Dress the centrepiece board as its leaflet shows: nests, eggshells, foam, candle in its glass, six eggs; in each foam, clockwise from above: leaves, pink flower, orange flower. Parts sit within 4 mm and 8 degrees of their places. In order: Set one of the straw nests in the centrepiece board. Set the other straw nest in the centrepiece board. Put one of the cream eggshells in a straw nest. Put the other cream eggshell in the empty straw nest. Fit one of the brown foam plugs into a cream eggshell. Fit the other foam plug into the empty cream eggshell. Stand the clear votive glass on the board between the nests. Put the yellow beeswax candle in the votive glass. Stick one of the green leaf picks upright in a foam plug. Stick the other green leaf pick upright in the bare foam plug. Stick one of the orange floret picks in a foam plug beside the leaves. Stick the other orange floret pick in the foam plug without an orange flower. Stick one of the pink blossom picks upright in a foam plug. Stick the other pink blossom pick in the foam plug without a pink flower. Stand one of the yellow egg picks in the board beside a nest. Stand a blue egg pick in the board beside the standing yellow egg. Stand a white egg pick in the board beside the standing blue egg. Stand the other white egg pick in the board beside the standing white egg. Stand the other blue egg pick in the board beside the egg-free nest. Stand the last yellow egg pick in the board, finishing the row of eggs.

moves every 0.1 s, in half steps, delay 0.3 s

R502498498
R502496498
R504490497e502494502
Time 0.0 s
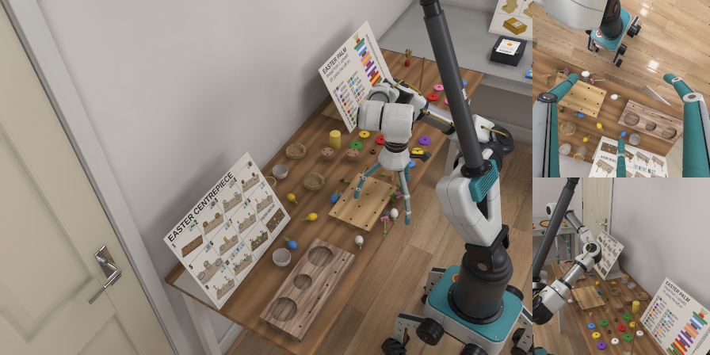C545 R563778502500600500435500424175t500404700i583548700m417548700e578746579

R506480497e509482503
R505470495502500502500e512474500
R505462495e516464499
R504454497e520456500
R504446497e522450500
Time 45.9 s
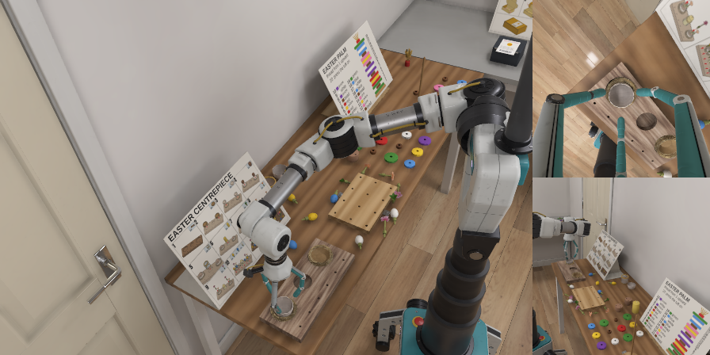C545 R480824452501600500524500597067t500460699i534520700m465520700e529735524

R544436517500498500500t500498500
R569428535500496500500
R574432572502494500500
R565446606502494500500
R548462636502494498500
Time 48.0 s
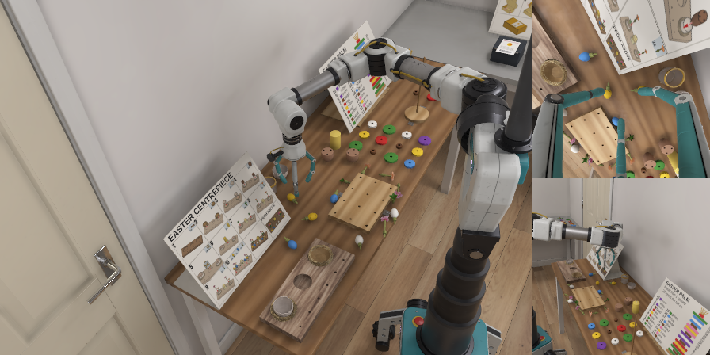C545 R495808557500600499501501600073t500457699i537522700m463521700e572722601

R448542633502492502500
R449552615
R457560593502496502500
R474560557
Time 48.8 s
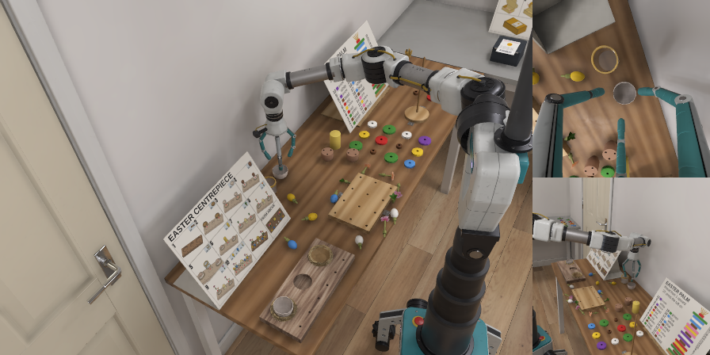C545 R481824599500600500493500600074t500457699i537522700m463522700e568730596

hold
R502496498
hold
hold
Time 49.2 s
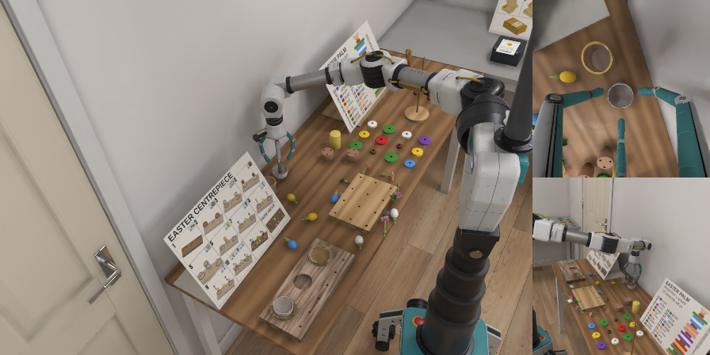C545 R481827600500600500493500600074t500457699i537522700m463522700e568731596

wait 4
R503508495
R505520495498500500500
R505532495
R503534495
R501528496
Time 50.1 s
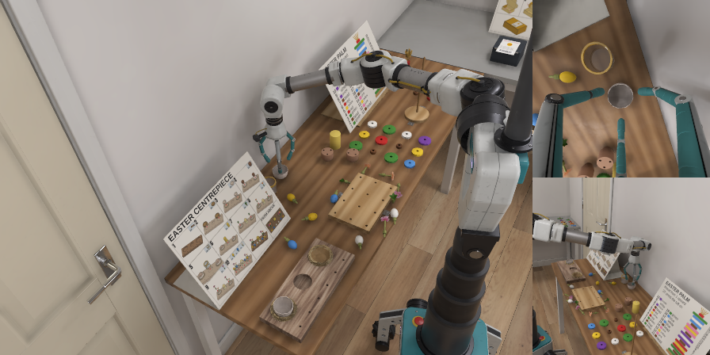C545 R481828600500600500493499600074t500457699i537522700m463522700e568732596

R501520496
hold
hold
hold
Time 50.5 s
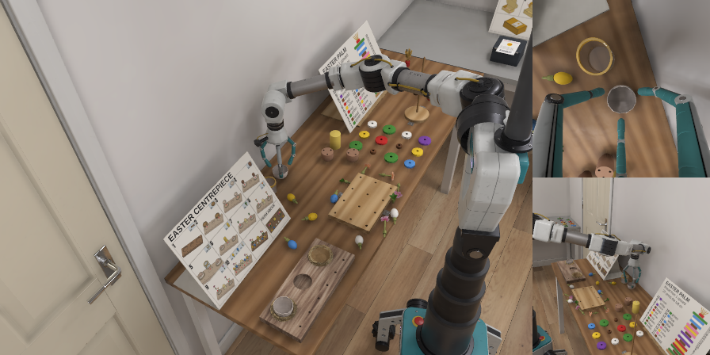C545 R481834600500600499493500600074t500457699i537522700m463522700e567735595

hold
Rt500505500i496497500m504498500
R502498498
Rt500505500i496497500m504497500
Rt500505500i495498500m504497500
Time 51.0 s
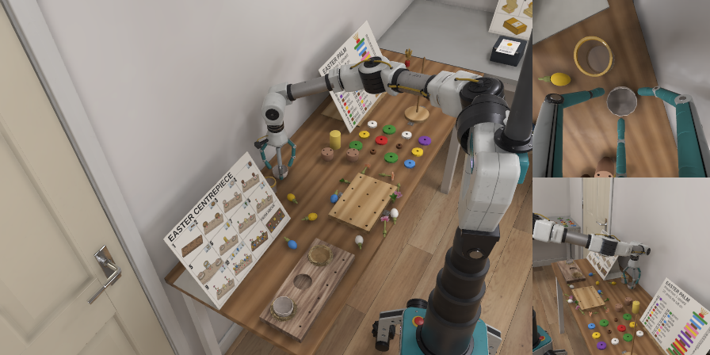C545 R481835599500600500493500600072t500458699i537521700m463521700e567735595

Rt500505500i495498500m504497500
Rt500505500i495498500m505498500
Rt500505500i496497500m505498500
Rt500501500i499499500m501500500
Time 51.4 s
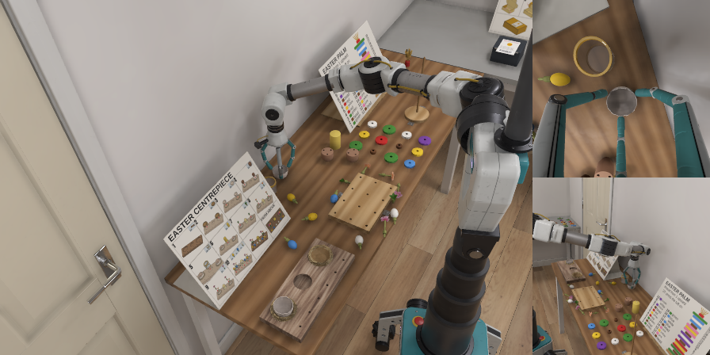C545 R481836599500600500493500600058t500465699i531518700m468518700e567735594

Rt500504499i494496498m506496498
hold
R502488498i493496498
R504472497t500505499i494497499
R505448491500498500500m506497499
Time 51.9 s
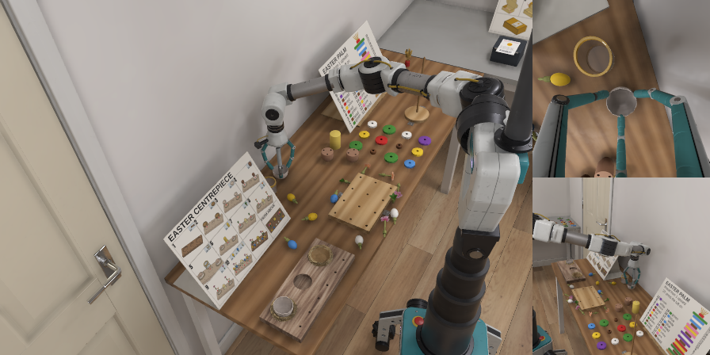C545 R481836599500600500493500600054t500467699i529517699m471517699e567735594

R508426476e509462517
R516408451
R525398423500498498500
R534408392500496498500
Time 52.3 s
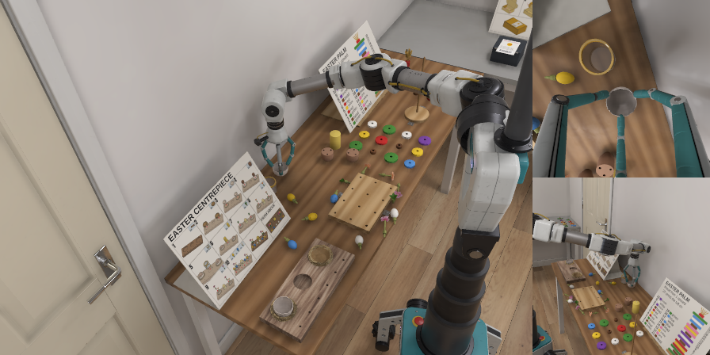C545 R482827597500600500492500600054t500467699i529517699m471517699e568731597

R540428371
R544452358500496500500
R545470352500494498500
R547482350500494498500
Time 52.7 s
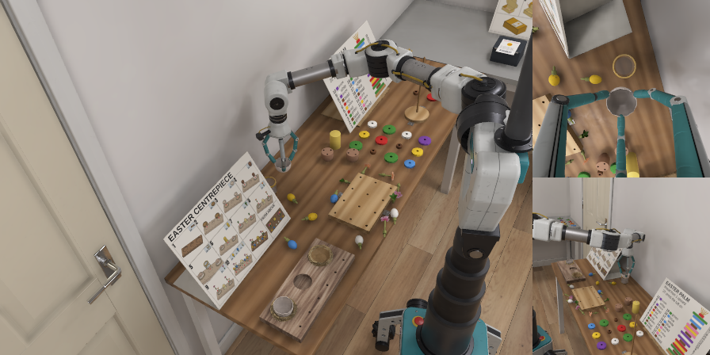C545 R487812578500600500490500600054t500467699i529517699m471517699e572723601

R546490348500494498500
R547494350e468504477
R546498348498494500500e461502472
R547502350
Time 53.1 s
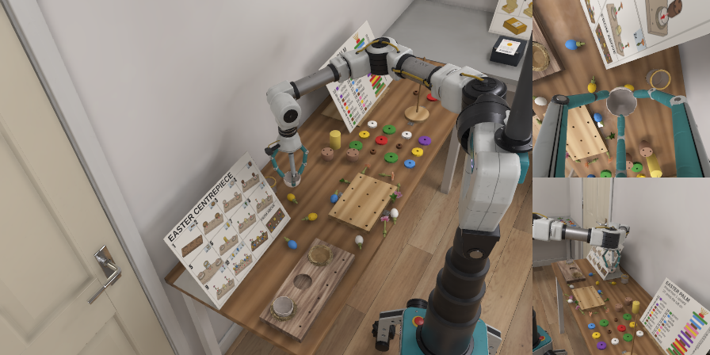C545 R495809552500600500487500599054t500467699i529517699m471517699e570722599

R547504350498494498500
R547510350500494498500
R545520352
R541536365500496500500
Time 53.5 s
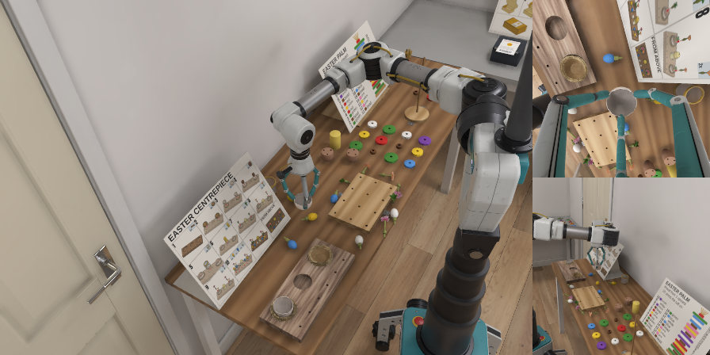C545 R503809525500600500484500599054t500467699i529517699m471517699e562723593

R535554386
R527562420498498500500
R516562454
R507546483
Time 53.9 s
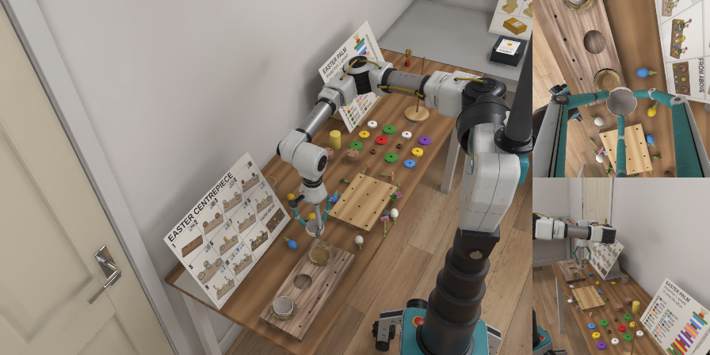C545 R509815504500600500482500598054t500467699i529517699m471517699e550728581

hold
R500506500
hold
hold
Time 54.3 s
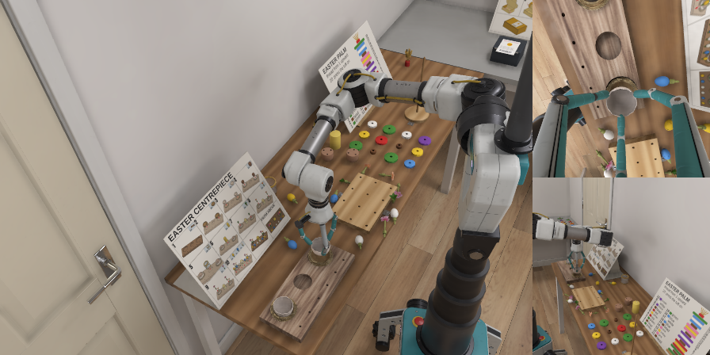C545 R511824499500600500481500598054t500467699i529517699m471517699e549733577

hold
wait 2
R501510496
R501522496
R501532496
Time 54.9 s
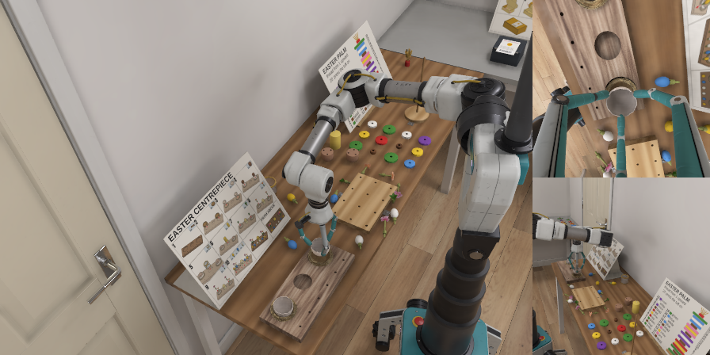C545 R511825499500600499481501598054t500467699i529517699m471517699e549734577

R502534498
R500528498
R502522498
hold
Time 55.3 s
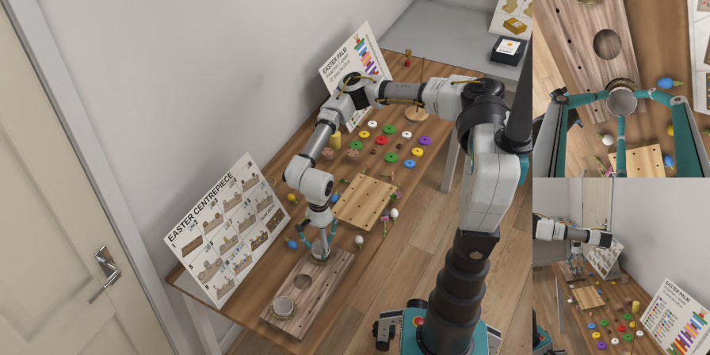C545 R511830498500600499481501598054t500467699i529517699m471517699e549736576

hold
hold
hold
hold
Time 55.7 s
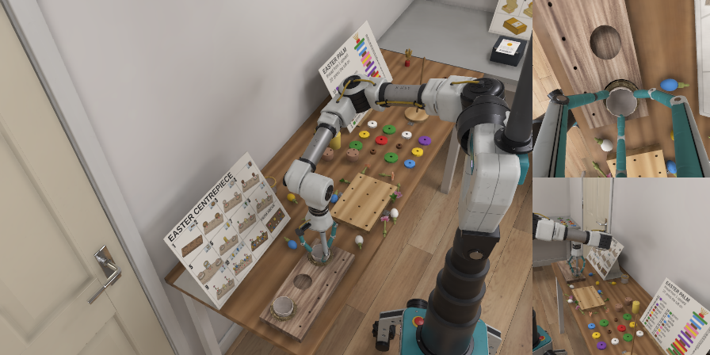C545 R511833498500600499481501598054t500467699i529517699m471517699e549738576

R500500498
hold
hold
Rt500503500i496497500m504497500
Rt500501500i499499500m501499500
Rt500499500i501500500m500501500
Rt500499500i501501500m499501500
Rt500498500i502501500m499501500
R502500498t500497500i502501500m498501500
Rt500495500i505503500m496502500
Rt500495500i504502500
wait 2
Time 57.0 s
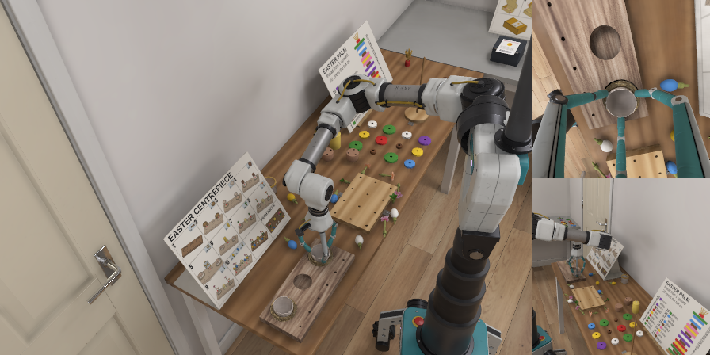C545 R511833498500600499481501598064t500462699i533519699m467519699e549738576

R502494498
R502478498
R502462498
R502450498
R502452498
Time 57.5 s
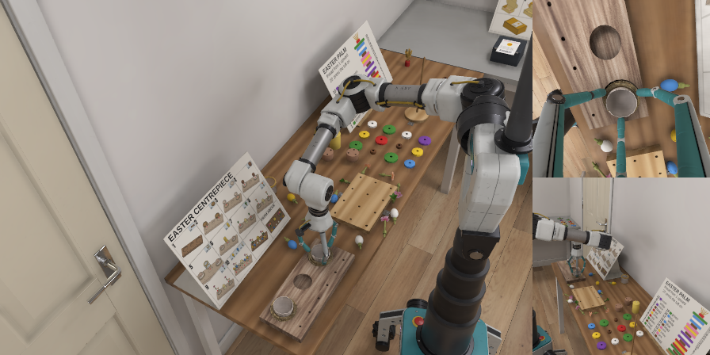C545 R511832498500600499481501598067t500460699i534520699m465520699e549737576

R500466500
R502482500
R502494498
hold
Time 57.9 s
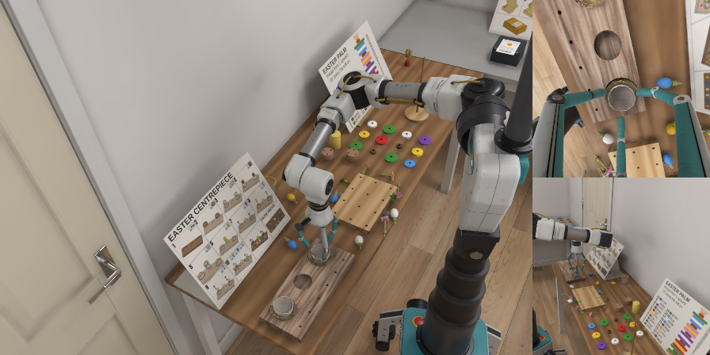C545 R511825498500600499481501598067t500460699i534520699m465520699e549734577

hold
hold
hold
R503486508i499499500m501500500
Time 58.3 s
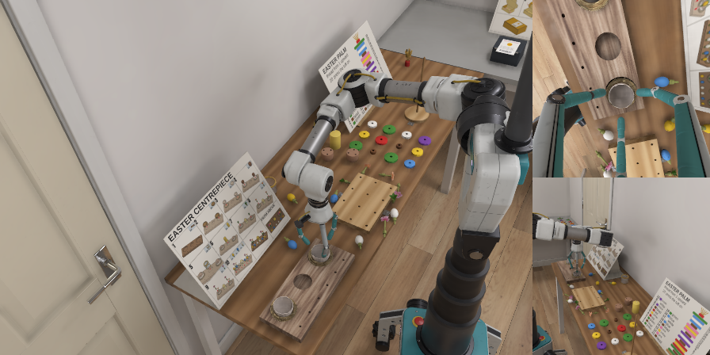C545 R511824498500600499481501598067t500460699i534520699m465520699e549733577

R506476523t500504499i494496499m506497499
R508472559t500502500i498499500m502499500e535472549
R515478595t500502500i497498500m503498500
R518484627502502500500t500504500i496498500m504497500
R523488640500504500500t500501500i498499500m502499500
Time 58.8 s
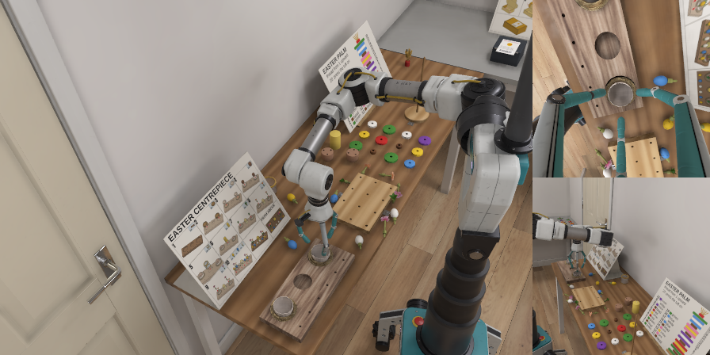C545 R512821503500600499481501598060t500463699i531518699m469518699e551731581

R522490646500504500500i502501500m499501500
R522490648500506500500
R522492648502506500500
R522494648502506500500
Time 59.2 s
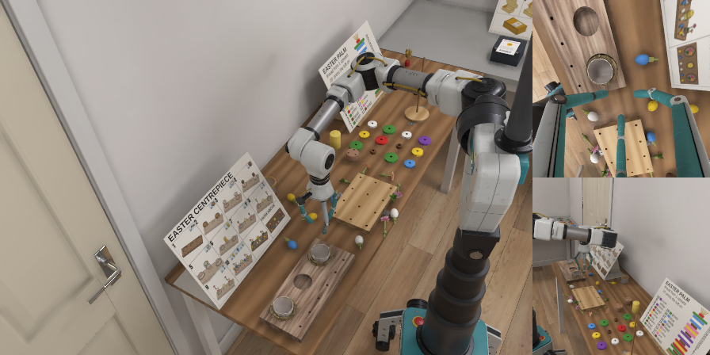C545 R515819524500600499483501598055t500465699i528516699m471517699e567727597

R522494648502504500500
R522494648502504500500e599478542
R522494648502506500500
R520496649502506500500
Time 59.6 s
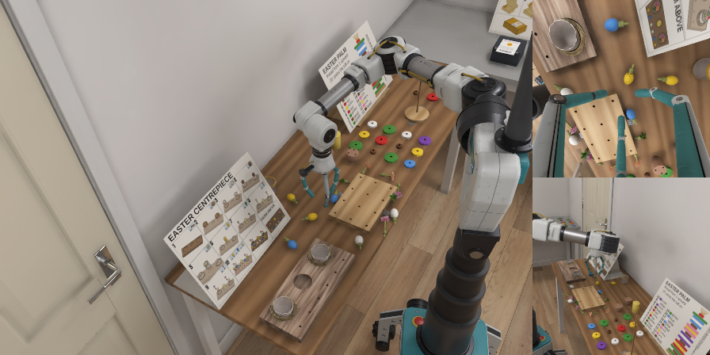C545 R519818554500600499486501599060t500464699i532518699m469518699e587724608

R520498649502506500500
R522498648
R522500648502504500500
R522504646500504502500
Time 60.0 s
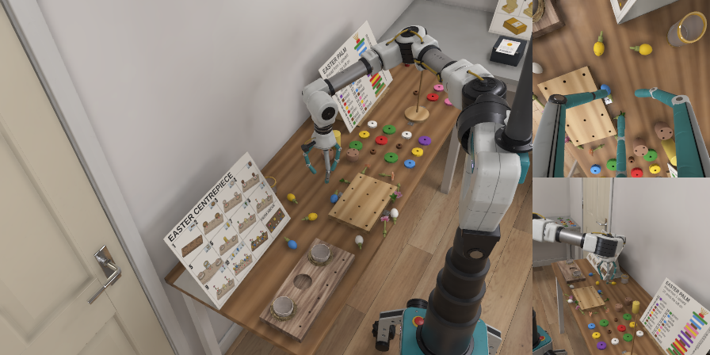C545 R522817578500600500489500599060t500464699i532518699m469518699e602721613

R519512633500504502500
R518520613
R513532573502502500500
R506536535
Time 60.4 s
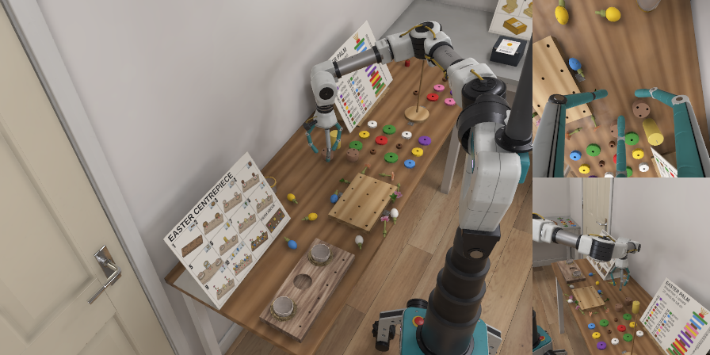C545 R526819608500600499492501600060t500464699i532518699m469518699e612720615

R502528510
R502512500
Re498494500
hold
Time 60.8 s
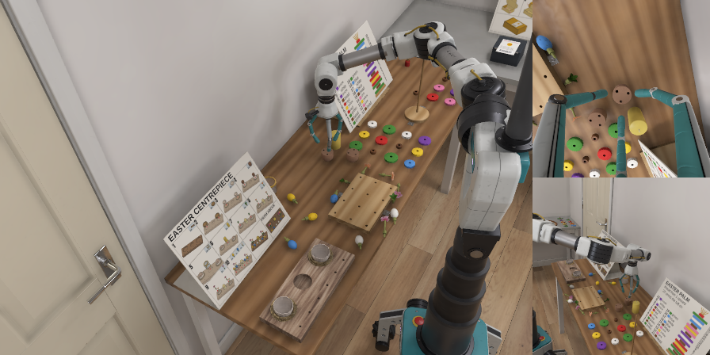C545 R527824618500600499493500600060t500464699i532518699m469518699e612722615

hold
hold
hold
hold
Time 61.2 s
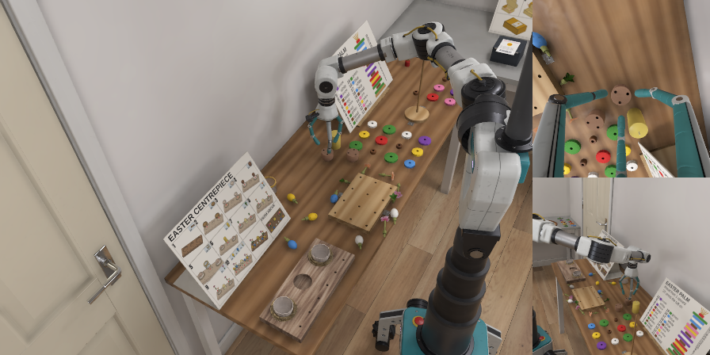C545 R527825618500600500493500600060t500464699i532518699m469518699e612721615

hold
hold
R499494496
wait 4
R502510498
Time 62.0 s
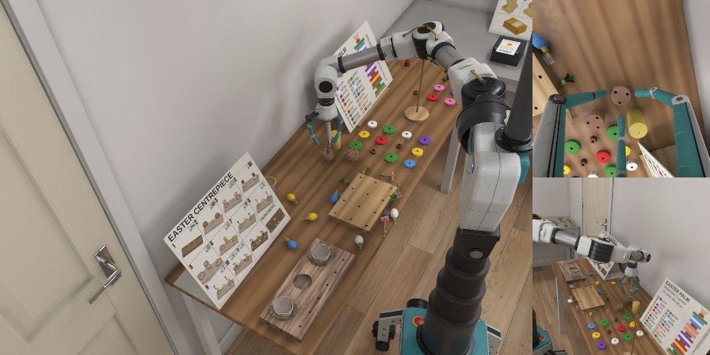C545 R527825618500600500493500600060t500464699i532518699m469518699e611721615

R502524498
R502534498
R502534498
R501528496
R501520496
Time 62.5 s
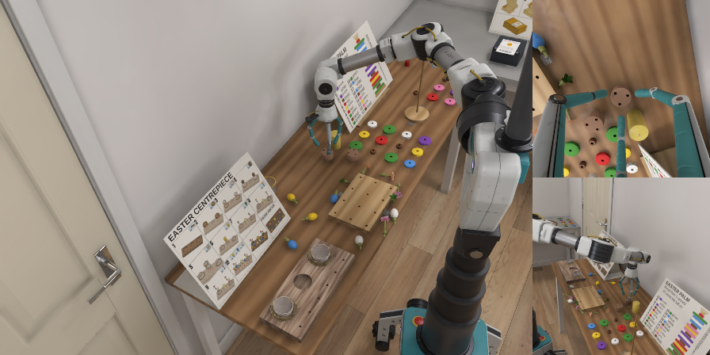C545 R527829618500600500493500600060t500464699i532518699m469518699e610722615

R501512496
hold
R502498498
hold
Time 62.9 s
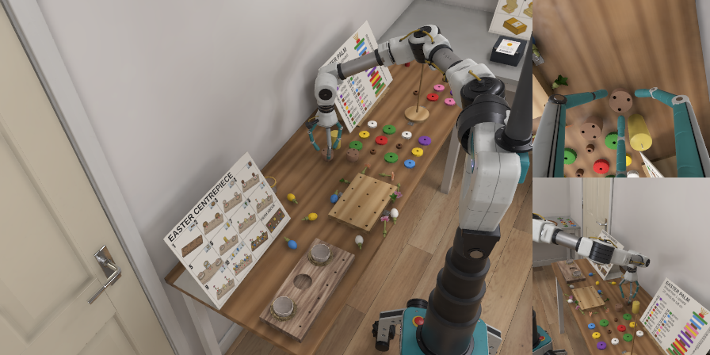C545 R527834618500600500493500600060t500464699i532518699m469518699e609724614

hold
R502496498t500504500i496498500m504498500
hold
Rt500504500i496498500m504498500
Rt500504500i496498500m504497500
Rt500504500i496498500
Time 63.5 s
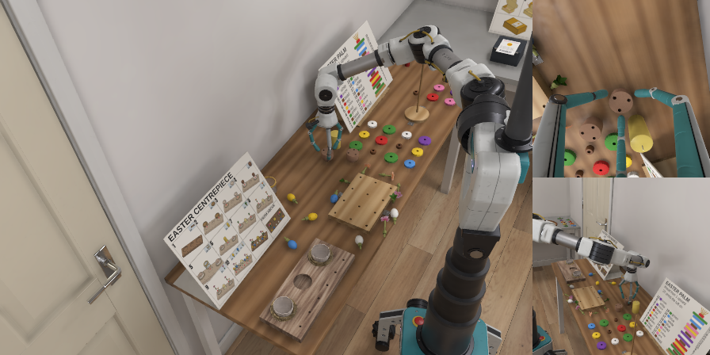C545 R527834618500600500493500600053t500467699i528517699m472517699e609724614

Rt500504500i496498500m504498500
Rt500504500i496498500m504498500
Rt500499500i501500500m500500501
Rt500502500i496497499m504497499
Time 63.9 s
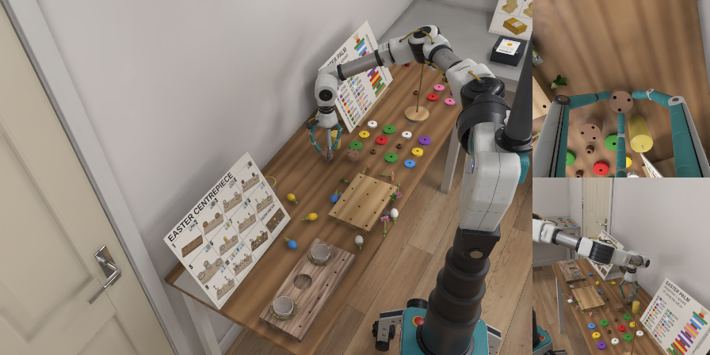C545 R527834618500600500493500600046t500471699i525515699m475514699e609724614

hold
R501488496t500504499i495497499
R501474494
R496462478
R490458453500504500500m504498499
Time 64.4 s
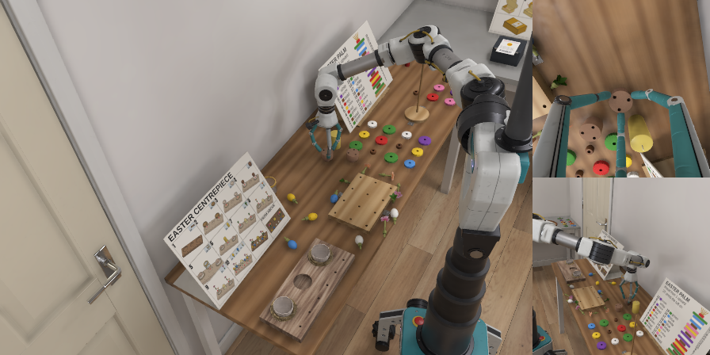C545 R527833618500600500493500600044t500471699i524514699m476513699e609724614

R478462419500506500500
R468468388500512500500
R463474368500516500500
R463478360500518498500
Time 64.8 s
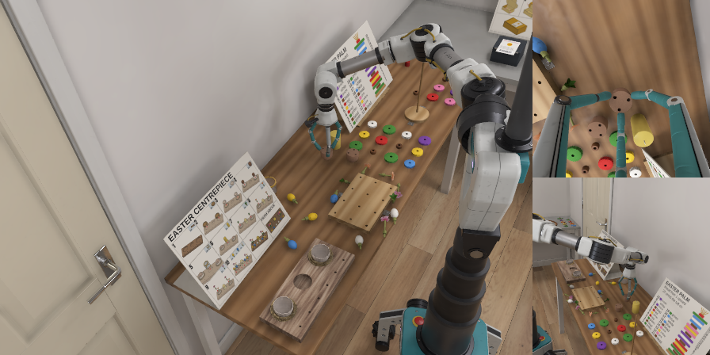C545 R525826609499600500495500600043t500472699i524514699m476514699e609722614

R463480358500520498500e432502484
R463482358500524500500
R461482361500526500500
R464484362500528500500
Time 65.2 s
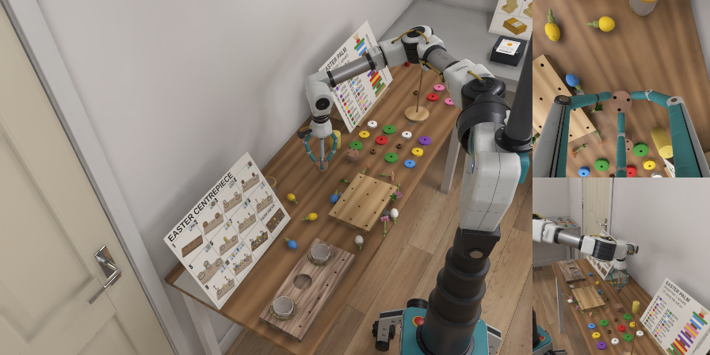C545 R518823584500600500507500600043t500472699i524514699m476514699e599723612

R464484362498528500500
R464484362498528500500
R464486362500530500500e410508453
R464486362500530500500e407504445
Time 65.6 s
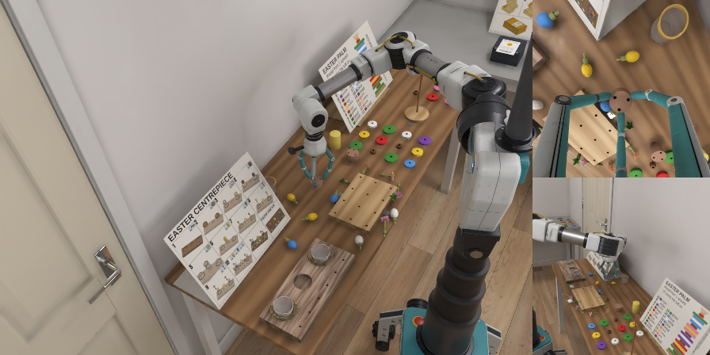C545 R511820560500600500524500597042t500472699i524514699m476514699e584724607

R464486364500532500500
R464486364500532500500
R464488362500532500500
R464490362500530502500
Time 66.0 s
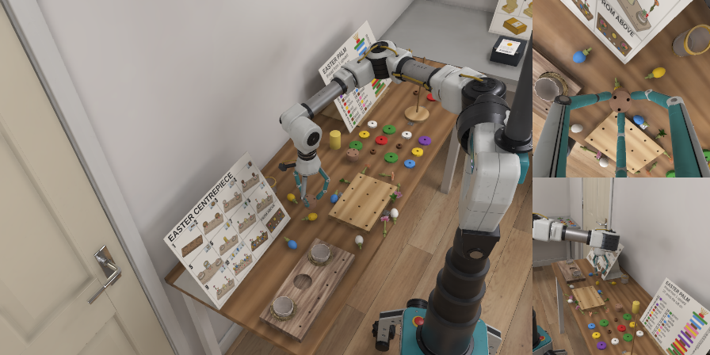C545 R504819538500600500539500592042t500472699i524514699m476513699e567725597

R464490362500530502500
R464488362498530502500
R464488362498528500500
R464488362500528500500
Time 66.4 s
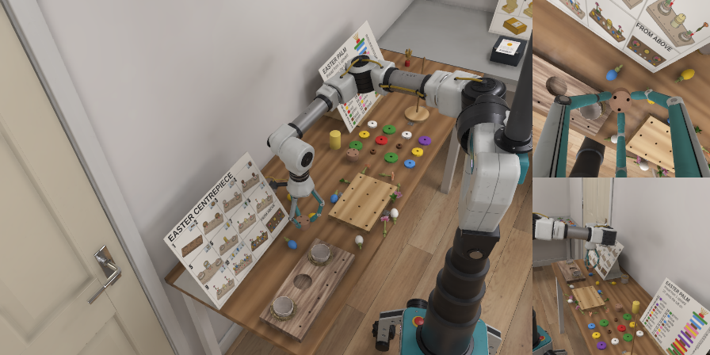C545 R497817511500600500558500581042t500472699i523514699m476513699e551728582

R464490362500526500500
R461490361500524502500
R461492361500522502500
R461492359500520502500
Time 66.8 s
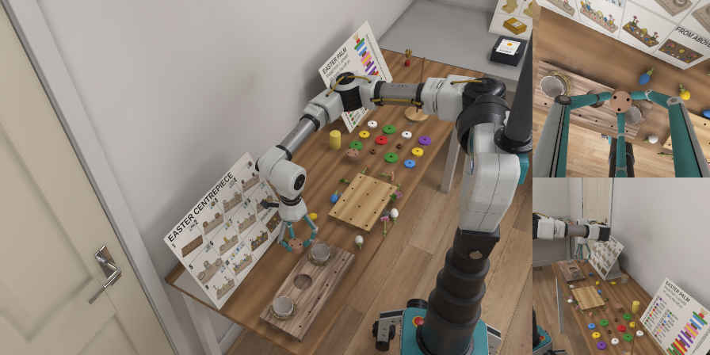C545 R490815487501600500571499570042t500472699i523514699m477513699e538730563

R464496366498518502500
R468502378498514502500
R477512406500510502500
R485526440
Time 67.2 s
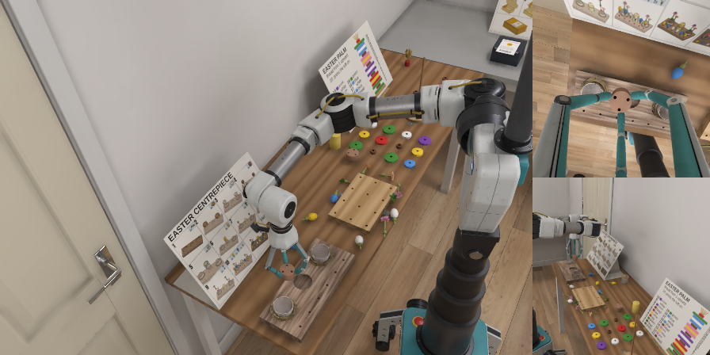C545 R483814465501600500579499562042t500472699i523514699m477513699e530731539

R493528471
hold
hold
hold
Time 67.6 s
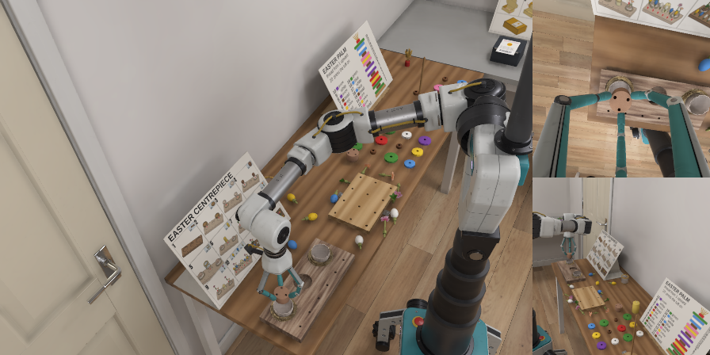C545 R480819452501600501581499558042t500472699i523514699m477513699e529733525

hold
hold
hold
hold
hold
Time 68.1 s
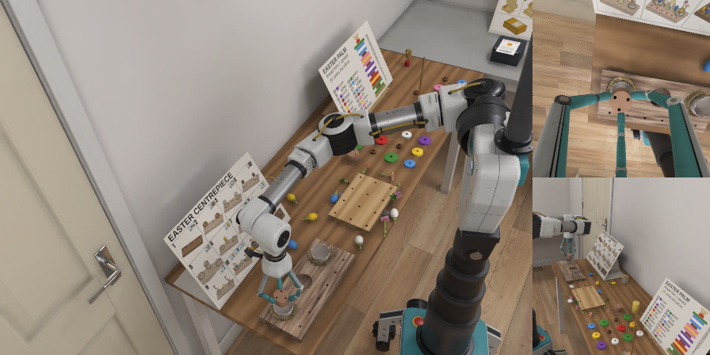C545 R480819452500600500581500558042t500472699i523514699m477513699e529733525

hold
R504500499
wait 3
R502510498
R504522499
R504534499
R504536499
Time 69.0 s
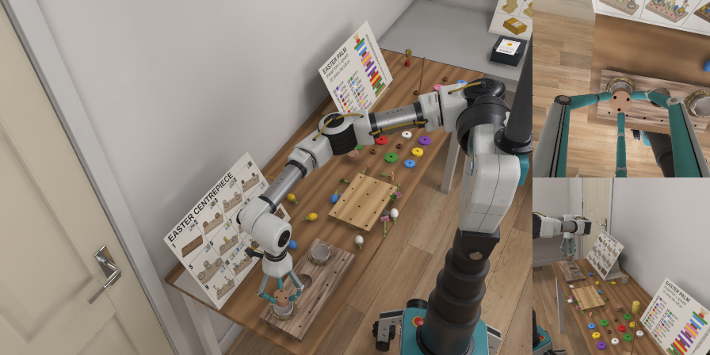C545 R480820452500600500581500558042t500472699i523514699m477513699e529733525

R502536498498498500500
R502530498
R502524498
R502518498
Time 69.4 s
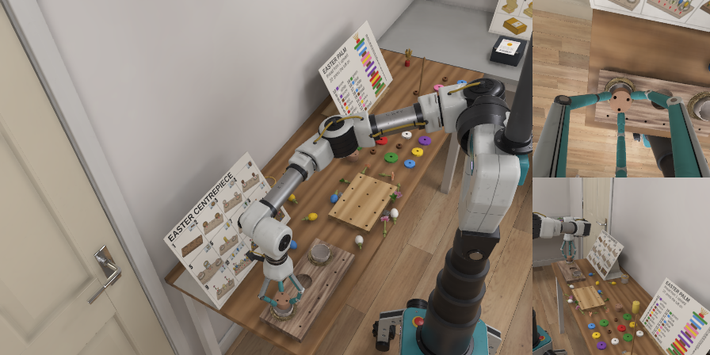C545 R480826452500600500581500558042t500472699i523514699m477513699e530737525

hold
hold
hold
Rt500501500i497499499m503499499
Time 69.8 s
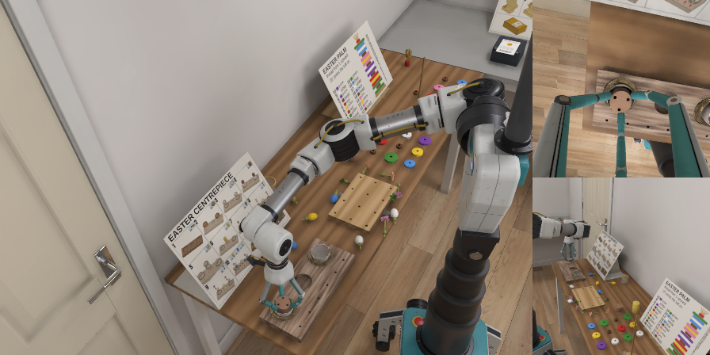C545 R480830452500600499581500559042t500472699i523514699m477513699e530739524

Ri499500500m501500500
Rt500499500i501500500m499500500
Rt500499500i501501500m499501500
Rt500498500i502501500m498501500
Rt500497500i502501500m498501500
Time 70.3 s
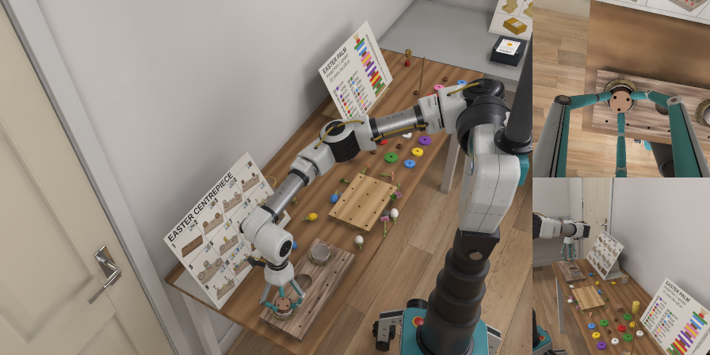C545 R480830452500600499581500559043t500472699i524514699m476514699e530739524

Rt500495500i505503500m495503500
hold
hold
hold
